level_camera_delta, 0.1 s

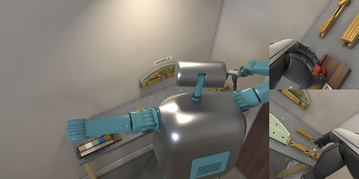R 603 911 1095, 0 100 0, -23 0 97, 96, tips 15 -12 123, 21 106 124, 4 106 125. L -198 1101 850, 0 100 1, 18 1 -98, 29, tips 15 -25 125, 24 -69 125, 7 -69 125. Base. Camera 1151, -3 65 76, 100 4 0

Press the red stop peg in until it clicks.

R500500500 L500485499500500500499t500501500i500500500m500500500 B500500500
